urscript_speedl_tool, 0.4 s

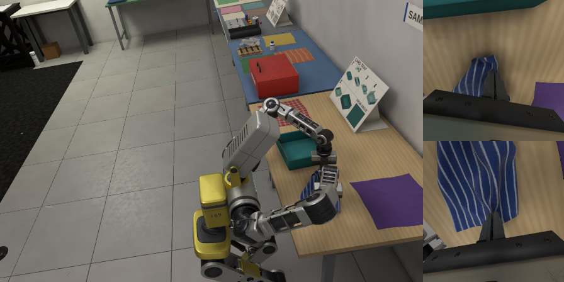R 335 1161 1008, 3 99 14, 98 0 -18, 2. L 368 1162 1194, -2 100 -8, 98 0 -18, 1. Base. Camera 2006, -9 59 80, 99 15 0

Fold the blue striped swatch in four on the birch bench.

speedl(in_tool([-0.016, 0.022, -0.098, 0.01, 0.00, -0.08]), a=5) # right
rq_move(243) # right
speedl(in_tool([-0.030, 0.010, -0.091, 0.01, 0.01, -0.08]), a=5) # left
rq_move(255) # left
set_base([0.000, 0.000, 0.000])
